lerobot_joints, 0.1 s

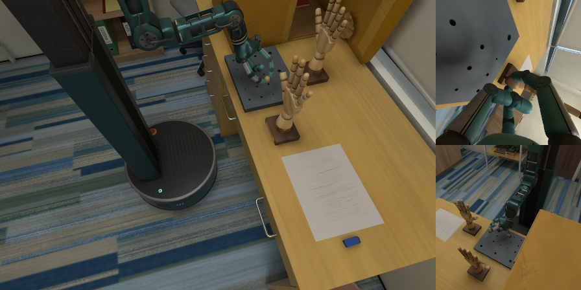R joints -2 -4 101 -5 -78 70, 459 -91 847, 47 -65 -60, 7 -65 75, 29, tips 0 29 106, 15 9 153, -19 11 152. Torso joints 753. Base. Camera 163 -687 1512, 8 48 -87, 97 -23 -3
{"j1.pos": -2.4, "j2.pos": -3.9, "j3.pos": 100.5, "j4.pos": -5.1, "j5.pos": -78.5, "j6.pos": 70.0, "grip.pos": 20, "thumb_x.pos": 0.0, "thumb_y.pos": 29.4, "thumb_z.pos": 106.0, "index_x.pos": 14.8, "index_y.pos": 8.5, "index_z.pos": 153.1, "middle_x.pos": -18.8, "middle_y.pos": 10.8, "middle_z.pos": 152.4, "t1.pos": 752.6, "forward.pos": 0.0, "left.pos": 0.0, "turn_left.pos": 0.0}

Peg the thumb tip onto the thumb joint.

{"j1.pos": -4.3, "j2.pos": -4.3, "j3.pos": 100.4, "j4.pos": -13.1, "j5.pos": -79.9, "j6.pos": 66.7, "grip.pos": 18, "thumb_x.pos": 0.0, "thumb_y.pos": 29.0, "thumb_z.pos": 105.7, "index_x.pos": 13.7, "index_y.pos": 8.1, "index_z.pos": 152.7, "middle_x.pos": -17.6, "middle_y.pos": 10.3, "middle_z.pos": 152.1, "t1.pos": 752.6, "forward.pos": 0.0, "left.pos": 0.0, "turn_left.pos": 0.0}
